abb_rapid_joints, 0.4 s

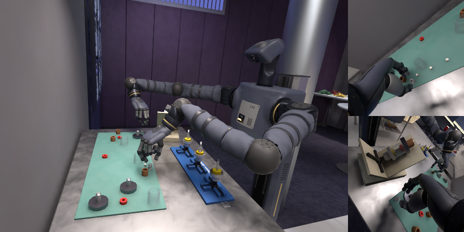R joints 87 48 -79 64 122 -100 -91, 555 -304 934, 0 0 -100, -38 93 0, 25, tips 15 27 124, 24 67 125, 6 67 125, -10 40 66, -21 39 60. L joints 78 28 -73 100 47 -88 65, 597 72 915, 0 0 -100, -100 0 0, 25, tips 15 -27 125, 23 -67 126, 7 -66 125, -10 -41 65, -22 -39 59. Torso joints 601. Base. Camera 777 749 1281, -35 -90 -27, -94 34 8
T_ROB_R: MoveAbsJ [86.9,47.9,-78.7,63.6,121.7,-99.9,-91.3], vmax, fine, tool0;
T_ROB_R: g_MoveTo 25.3;
T_ROB_R: Set_thumb [15.0,26.7,124.3];
T_ROB_R: Set_index [23.6,66.9,125.2];
T_ROB_R: Set_middle [6.3,67.1,125.0];
T_ROB_R: Set_ring [-10.1,40.3,65.9];
T_ROB_R: Set_little [-21.1,39.2,59.6];
T_ROB_L: MoveAbsJ [77.8,27.9,-72.5,99.5,46.9,-88.3,65.1], vmax, fine, tool0;
T_ROB_L: g_MoveTo 24.8;
T_ROB_L: Set_thumb [15.2,-26.8,124.6];
T_ROB_L: Set_index [23.4,-66.8,125.8];
T_ROB_L: Set_middle [6.7,-66.3,125.2];
T_ROB_L: Set_ring [-9.6,-40.7,65.5];
T_ROB_L: Set_little [-21.7,-38.8,59.2];
Set_torso [600.7];
Set_base [0.0,0.0,0.0];

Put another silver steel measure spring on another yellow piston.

T_ROB_R: MoveAbsJ [85.0,48.1,-78.6,63.8,120.8,-98.4,-92.5], vmax, fine, tool0;
T_ROB_R: g_MoveTo 25.6;
T_ROB_R: Set_thumb [15.1,26.5,124.3];
T_ROB_R: Set_index [23.6,67.1,126.0];
T_ROB_R: Set_middle [6.3,67.2,125.8];
T_ROB_R: Set_ring [-10.1,40.3,66.4];
T_ROB_R: Set_little [-20.7,39.2,59.5];
T_ROB_L: g_MoveTo 25.0;
T_ROB_L: Set_thumb [15.5,-27.0,124.6];
T_ROB_L: Set_ring [-9.7,-40.7,65.3];
T_ROB_L: Set_little [-21.5,-38.8,59.3];
